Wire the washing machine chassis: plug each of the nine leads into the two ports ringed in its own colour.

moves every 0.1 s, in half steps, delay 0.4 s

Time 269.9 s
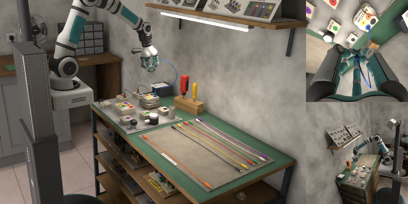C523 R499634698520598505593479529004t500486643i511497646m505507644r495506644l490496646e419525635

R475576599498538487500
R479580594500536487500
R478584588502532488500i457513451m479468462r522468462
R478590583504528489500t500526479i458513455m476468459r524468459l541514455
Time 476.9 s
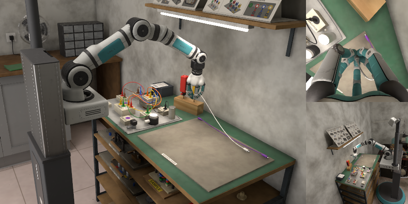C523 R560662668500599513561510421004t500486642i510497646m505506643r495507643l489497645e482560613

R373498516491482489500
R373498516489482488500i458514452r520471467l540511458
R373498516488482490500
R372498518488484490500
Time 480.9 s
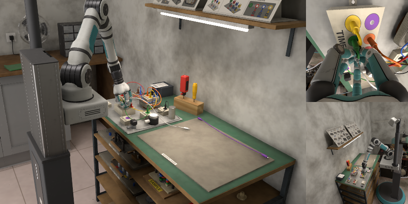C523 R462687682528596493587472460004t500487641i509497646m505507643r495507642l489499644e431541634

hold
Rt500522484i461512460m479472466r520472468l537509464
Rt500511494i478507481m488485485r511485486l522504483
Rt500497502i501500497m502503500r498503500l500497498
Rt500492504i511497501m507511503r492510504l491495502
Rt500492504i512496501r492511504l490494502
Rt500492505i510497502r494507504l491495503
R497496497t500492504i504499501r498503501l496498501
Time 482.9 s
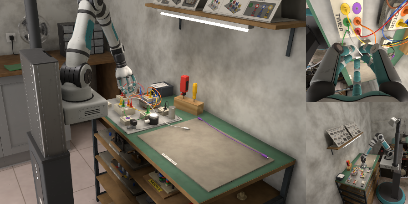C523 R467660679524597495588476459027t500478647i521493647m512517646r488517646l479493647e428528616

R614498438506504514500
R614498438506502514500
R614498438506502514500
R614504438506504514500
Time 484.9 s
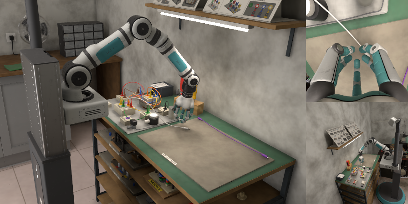C523 R542688640484598509585518450027t500478647i521493647m512517646r488517646l480493647e483557605

hold
hold
R499464497
R499430497
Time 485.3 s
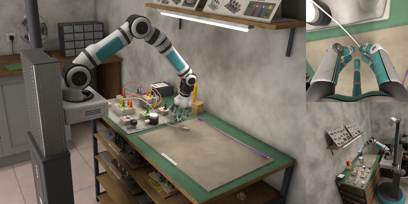C523 R540688643484598509585518451027t500478647i521493647m512517646r488517646l480493647e482556606

R499412497
R499422497
R500450500
hold
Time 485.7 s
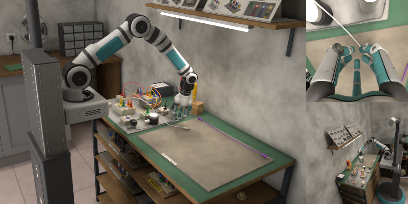C523 R540683643484598509585518451027t500478647i521493647m512517646r488517646l480493647e481555606

hold
R499498497
R501498496500498500500
R514502494501482496500
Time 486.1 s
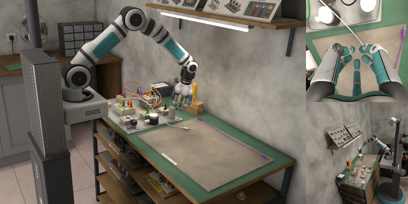C523 R540670643484598509585518451027t500478647i521493647m512517646r488517646l480493647e476547603

R526506491504464493500
R524510491506444489500
R515510492506432487500
R508510496504426487500
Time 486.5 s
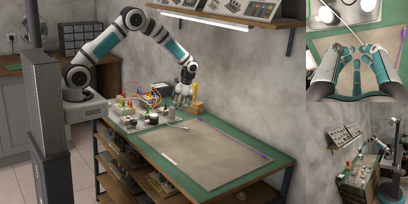C523 R540670643484598509586518453027t500478647i521493647m512517646r488517646l480493647e476547604

R505510497504424487500
R503510499504424489500
R503510497502424488500
R503508497499422489500
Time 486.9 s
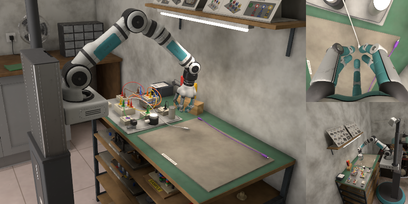C523 R545673641489599507599512494027t500478647i521493647m512517646r488517646l480493647e478549604

R503508499499422489500
R501510498499424491500
R501510498497424491500
R501508498497424491500
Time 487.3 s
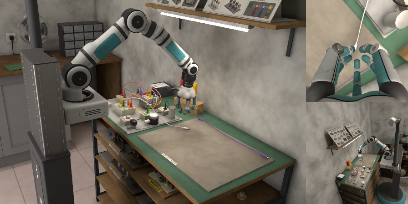C523 R546675641495600504588503548027t500478647i521493647m512517646r488517646l480493647e477549605

R501508498496424492500
R501508496494424494500
R501510498492422493500
R501510498492424493500
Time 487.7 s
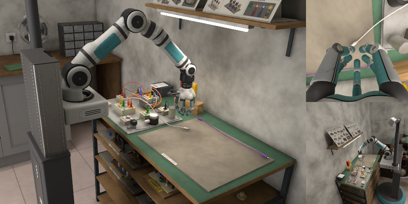C523 R547678641500600501548499588027t500478647i521493647m512517646r488517646l480493647e477549606

R501510498491424495500
R501510498489424494500
R499512497489424494500
R499514497489424496500
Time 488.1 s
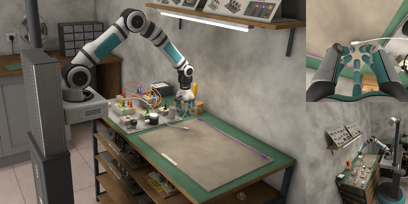C523 R548680641506600497493503600027t500478647i521493647m512517646r488517646l480493647e476549607

R501514498486426498500
R503522499486432498500
R501526498488444498500
R501518498494468498500
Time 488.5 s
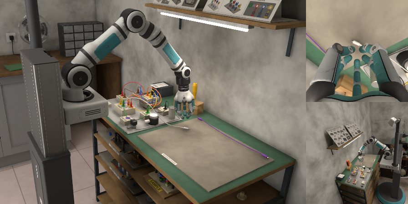C523 R548683641512599495442511580027t500478647i521493647m512517646r488517646l480493647e476550609

hold
hold
R499498497500500500500
R499498497
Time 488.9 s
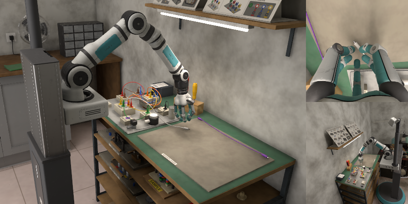C523 R549688641516598492413518545027t500478647i521493647m512517646r488517646l480493647e477552611

R499502497
R499518496500502500500
R499538496500504500500
R499542496
R499534497
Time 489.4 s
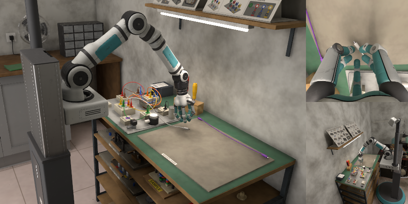C523 R549688641516598492412518543027t500478647i521493647m512517646r488517646l480493647e477552611

R499524497
R499518497
R499510497
R501506498
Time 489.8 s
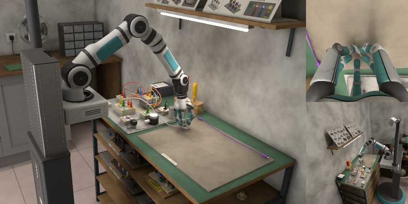C523 R549694640516598491413518545027t500478647i521493647m512517646r488517646l480493647e479556612

R501502496
R504502495
R504502495t500499500
R506502496t500498500
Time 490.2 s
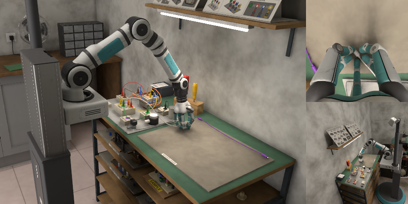C523 R549699640516598491413518545026t500479647i521493647m512517646r488517646l480493647e481559613

hold
Rt500498501
R499500497
Rt500498501
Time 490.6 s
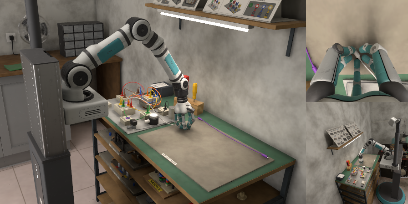C523 R549699640516598491413519545026t500480646i521493647m512517646r488517646l480493647e482560613

Ri498500500m500499501r500499501l502501500
R501498496i495501500m498496501r502497501l505502500
Rt500499500r503496500l505502500
R503498497i495502500m496495500r504495500l505502500
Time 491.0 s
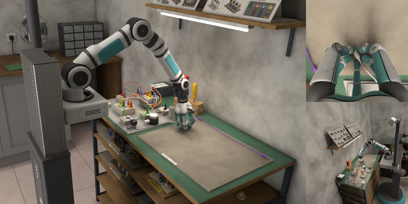C523 R550699640516598491413518545026t500479646i521493647m512517646r488517646l480493647e482560613

R503498497i495502499m496495499r504495499l506502499
R503498497i495502499m496495499r501499499l506502499
R501498496i495502500m499499499r500500499l506502500
R501496496i496501500l501500500
